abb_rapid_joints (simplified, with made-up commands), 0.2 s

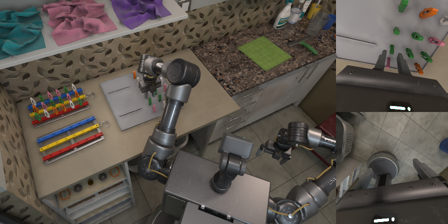R joints 113 40 -95 138 -84 19 -172, 387 -244 882, 0 0 -100, 0 -100 0, 110. L joints 136 -6 127 105 48 36 -141, 483 444 940, 0 0 -100, 74 -68 0, 30. Torso joints 573. Base. Camera -297 114 1977, 56 16 -81, 34 -94 6
T_ROB_R: MoveAbsJ [113.2,40.3,-94.8,137.7,-83.7,19.5,-172.2], v10, fine, tool0;
T_ROB_R: g_MoveTo 110.0;
T_ROB_L: MoveAbsJ [135.9,-5.6,126.5,105.4,48.2,36.4,-141.2], v10, fine, tool0;
T_ROB_L: g_MoveTo 29.8;
Set_torso [572.5];
Set_base [0.0,0.0,0.0];

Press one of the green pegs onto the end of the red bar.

T_ROB_R: MoveAbsJ [113.2,40.2,-94.8,137.7,-83.7,19.4,-172.2], v10, fine, tool0;
T_ROB_L: MoveAbsJ [135.9,-5.5,126.5,105.3,48.2,36.4,-141.2], v10, fine, tool0;
